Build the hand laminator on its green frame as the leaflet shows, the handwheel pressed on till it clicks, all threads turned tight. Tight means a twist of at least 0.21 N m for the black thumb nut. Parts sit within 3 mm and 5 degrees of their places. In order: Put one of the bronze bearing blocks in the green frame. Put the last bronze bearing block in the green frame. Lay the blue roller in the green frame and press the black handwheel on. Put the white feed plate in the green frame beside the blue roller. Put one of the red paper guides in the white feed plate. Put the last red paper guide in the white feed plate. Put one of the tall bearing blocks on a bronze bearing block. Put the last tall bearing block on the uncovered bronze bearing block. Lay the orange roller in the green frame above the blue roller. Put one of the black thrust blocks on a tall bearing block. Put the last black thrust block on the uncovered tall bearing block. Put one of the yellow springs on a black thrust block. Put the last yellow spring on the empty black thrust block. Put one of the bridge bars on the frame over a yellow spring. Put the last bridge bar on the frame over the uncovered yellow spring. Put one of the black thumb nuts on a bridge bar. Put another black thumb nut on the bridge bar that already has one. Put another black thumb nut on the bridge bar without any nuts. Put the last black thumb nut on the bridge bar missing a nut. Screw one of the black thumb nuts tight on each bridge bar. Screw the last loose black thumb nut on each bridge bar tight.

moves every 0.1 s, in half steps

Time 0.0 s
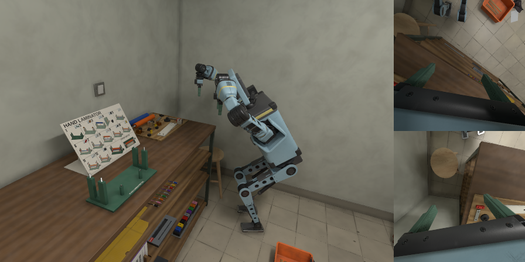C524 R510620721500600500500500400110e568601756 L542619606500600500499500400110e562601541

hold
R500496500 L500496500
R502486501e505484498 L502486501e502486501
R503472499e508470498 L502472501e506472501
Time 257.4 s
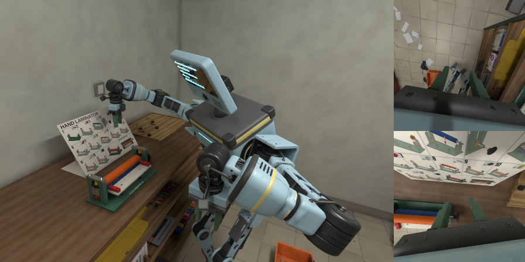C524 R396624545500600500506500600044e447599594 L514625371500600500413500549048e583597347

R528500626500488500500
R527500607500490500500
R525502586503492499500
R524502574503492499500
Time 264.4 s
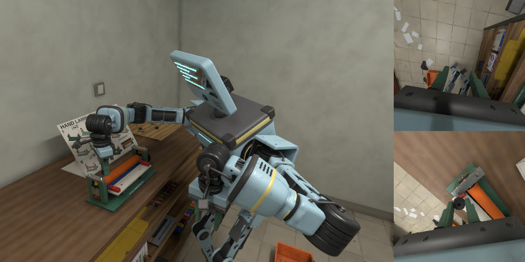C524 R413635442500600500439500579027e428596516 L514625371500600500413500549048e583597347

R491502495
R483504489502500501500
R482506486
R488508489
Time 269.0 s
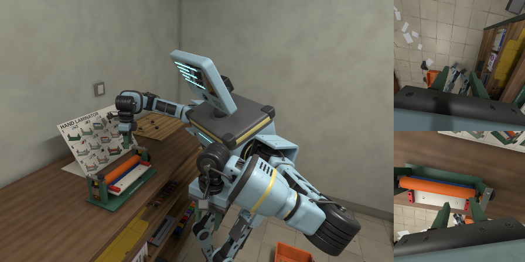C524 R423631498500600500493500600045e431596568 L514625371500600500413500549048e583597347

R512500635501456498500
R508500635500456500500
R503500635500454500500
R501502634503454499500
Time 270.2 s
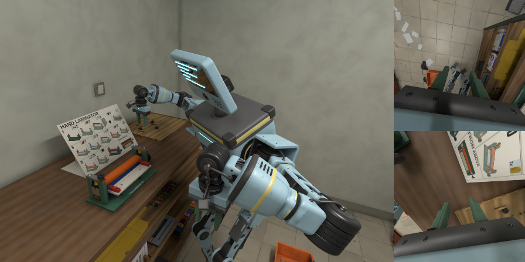C524 R419640583500600499413501550045e483606617 L514625371500600500413500549048e583597347

R467538623502456501500
R463540621502456501500e518506505
R461544620502458501500e500506500
R458546618502460501500e484502496
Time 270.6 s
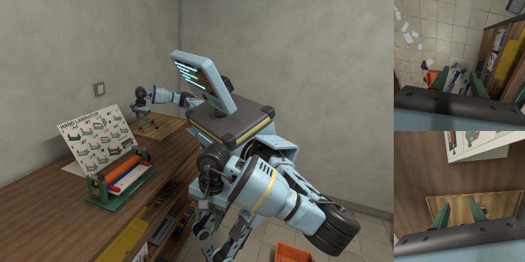C524 R412649609501600499402501521045e487606619 L514625371500600500413500549048e583597347

R455546614502460501500e472498492
R455546610502460501500e461502488
R459540598502464501500
R464534581502470501500
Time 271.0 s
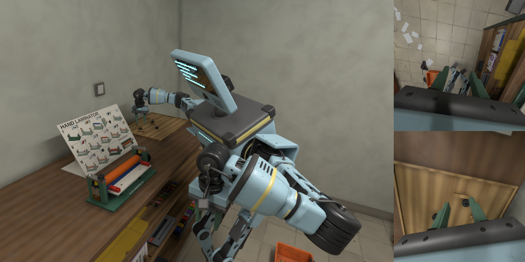C524 R404658632501600499400501494045e480606616 L514625371500600500413500549048e583596347

R473526556502478501500
R480514534502486501500
R487508516502492501500
hold
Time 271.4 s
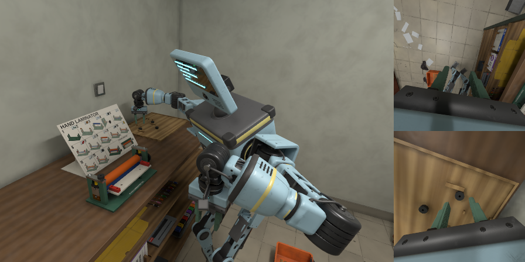C524 R400661639500600500401500485045e473605614 L514625371500600500413500549048e583596347

R498500499
hold
R498502499500500500494
R498516499500502500500
R498534499
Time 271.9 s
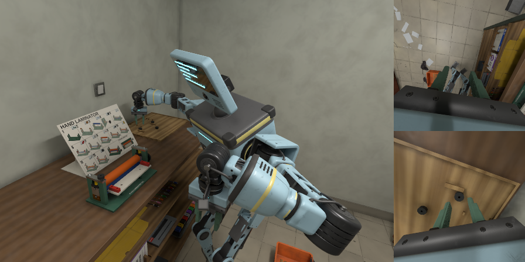C524 R400663639500600500401500486039e473605614 L514625371500600500413500549048e583596347

R500546500
R500548500
R500538500
R500526500
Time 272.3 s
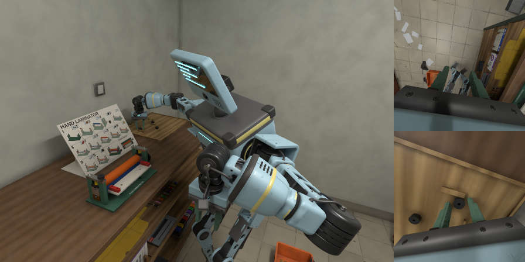C524 R400673639500600500401500486039e472606613 L514625371500600500413500549048e583596347

R500514500
hold
hold
hold
R500500500499502502461
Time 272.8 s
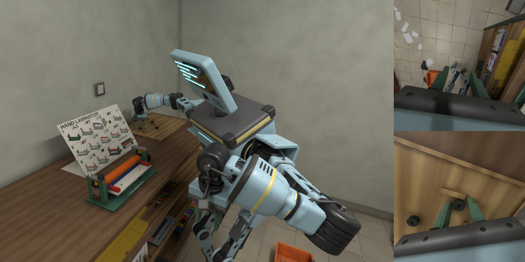C524 R400674639500600500401500486039e472606613 L514625371500600500413500549048e583596347

hold
R500500500500500500500
hold
hold
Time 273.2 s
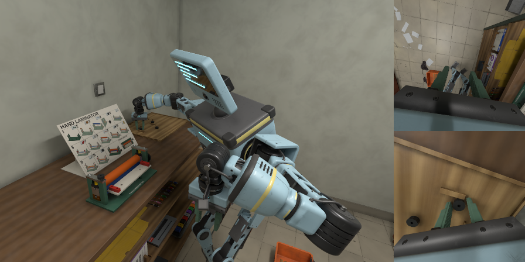C524 R400674639500600500401500486028e472606613 L514625371500600500413500549048e583596347

hold
hold
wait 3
R500484500
R501464498
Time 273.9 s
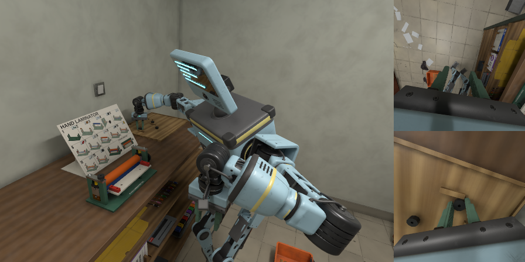C524 R400673639500600500401500486027e472606613 L514625371500600500413500549048e583597347

R506440485e519502510
R511426467
R518418440
R527420415
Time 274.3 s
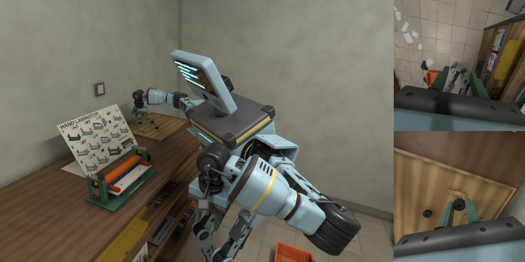C524 R402658631499600500401499486027e478606616 L514625371500600500413500549048e583597347

R533424400
R534430393e523504508
R532438388
R530444384e500490500
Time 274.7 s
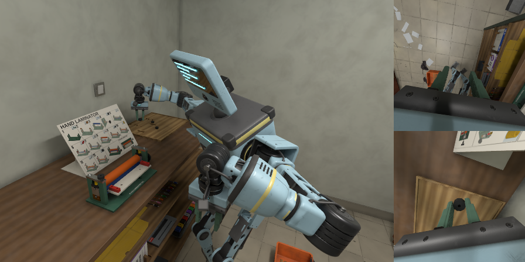C524 R409642609499600501401499486027e484605618 L514625371500600500413500549048e583597347

R529454377e496470498
R527468372e483476493
R523480367e464498488
R518484367496500498500
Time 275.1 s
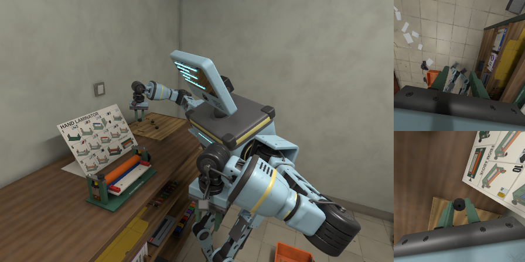C524 R415634583499600501401499486027e480602616 L514625371500600500413500549048e583597347

R514490367
R513498364
R509498364
R505500367
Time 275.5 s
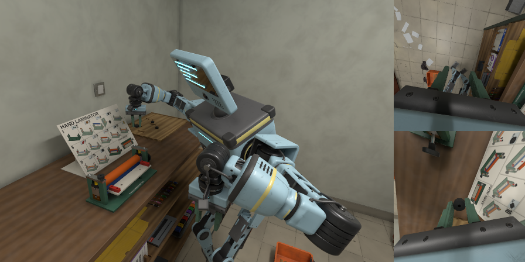C524 R417632554500600501401500486027e465602609 L514625371500600500413500549048e583597347

R499502368
R495502368
R491502366e414500414
R489500367
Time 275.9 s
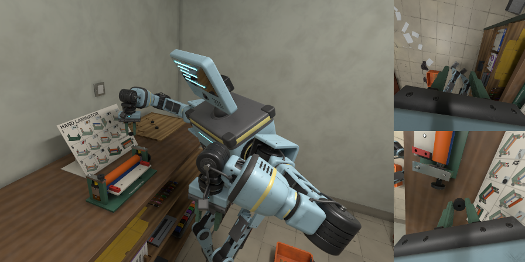C524 R415633526500600501401500486027e445603592 L514625371500600500413500549048e583597347

R483498369
R478500371
R475502371e450482390
R471502371e461474389
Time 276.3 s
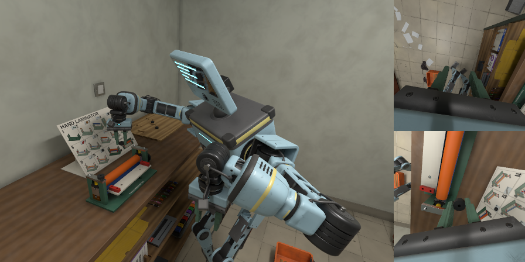C524 R411633498500600501401501486027e430601568 L514625371500600500413500549048e583597347

R467500374e470478385
R463500374497500501500e478488375
R459502376e487492371
R457502380
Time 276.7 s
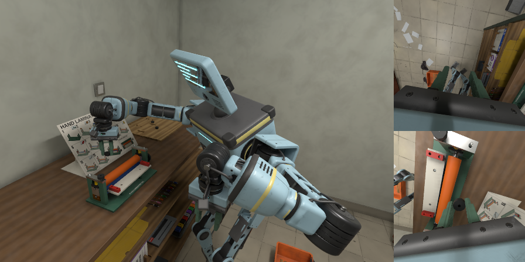C524 R403632471501600501401501487027e425598541 L514625371500600500413500549048e583597347

R460502395
R466504414
R475508444
R484514467
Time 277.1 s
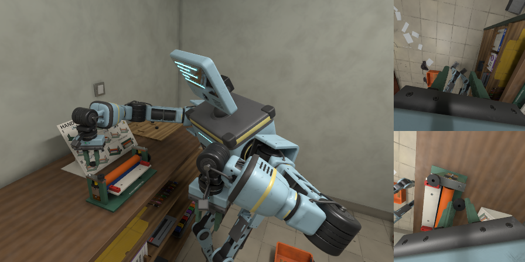C524 R396633453501600500401501487027e427596520 L514625371500600500413500549048e583597347

R490510485
hold
hold
hold
